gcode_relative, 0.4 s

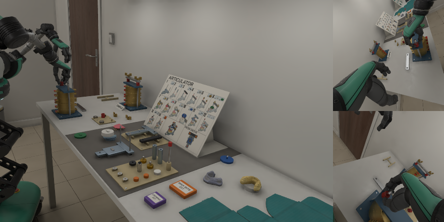R 401 114 173, -2 0 -100, 72 69 -1, 14, tips 15 30 124, 24 59 125, 7 59 125, -10 43 56, -22 42 51. L 369 350 263, 0 -1 -100, -86 52 0, 64, tips 15 -7 124, 24 -86 125, 6 -86 126, -10 -41 66, -21 -39 60. Base. Camera 650 -1449 513, 22 93 -31, 98 -21 6

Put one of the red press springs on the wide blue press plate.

T1 G91 G1 X0.0 Y0.0 Z0.0 A0.0 B0.0 C0.0 S15.8
T1 M100 (thumb) -0.5 -12.0 3.2
T1 M100 (index) 1.0 6.4 1.6
T1 M100 (middle) 0.9 7.3 2.1
T2 G91 G1 X0.0 Y0.0 Z0.0 A0.0 B0.0 C0.0 S63.4
